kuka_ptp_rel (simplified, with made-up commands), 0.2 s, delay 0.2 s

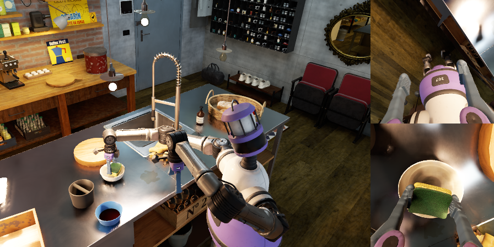R joints 84 46 -75 49 80 -96 -153, 613 -488 74, 0 0 -100, -42 -91 0, 73. L joints 132 11 -93 87 -49 97 -102, 377 -2 341, 0 0 -100, 0 -100 0, 100. Torso joints 259. Camera 650 917 1190, -27 -82 -51, -96 28 5

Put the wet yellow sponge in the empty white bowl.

R: PTP_REL {A1 -0.20, A2 0.05, A3 -1.38, A4 -0.11, A5 0.90, A6 1.25, A7 0.02}
R: GRIP(73.0)
L: PTP_REL {A1 -0.16, A2 0.09, A3 -0.12, A4 0.37, A5 -0.14, A6 -0.31, A7 0.12}
SET_torso({t1 2.5})
